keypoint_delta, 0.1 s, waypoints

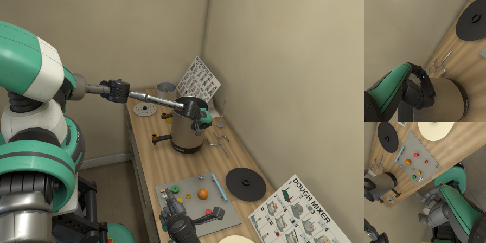R 2 679 440, -39 11 92, 21 98 -3, 30, tips 15 24 125, 24 69 125, 6 69 125, -10 40 66, -22 39 60. L 136 797 930, -18 88 43, -94 -3 -34, 52, tips 15 -11 125, 24 -78 125, 6 -78 125, -10 -42 56, -22 -42 51. Base. Camera 1034, 4 64 77, 100 -6 0

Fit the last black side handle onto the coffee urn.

R501500501500505499499496499t500500500i500500500m500500500r500500499l500500500 L500500500495499498503500501t500502500i500497500m500497500r500501501l501501501 B500500500
